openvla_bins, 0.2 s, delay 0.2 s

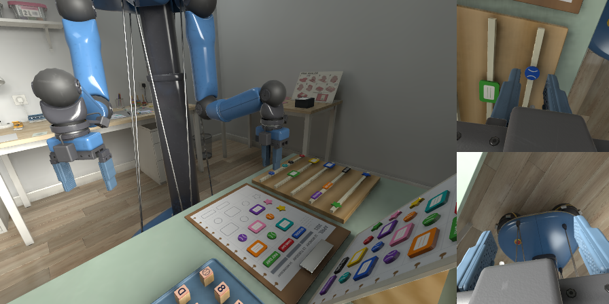R -332 77 518, 5 93 37, -100 3 6, 94. L 140 38 704, 5 93 37, -68 -24 70, 30. Base. Camera 362, -5 -93 -37

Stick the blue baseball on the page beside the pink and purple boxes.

128 128 128 128 128 128 255 128 131 129 128 128 128 81 128 128 128
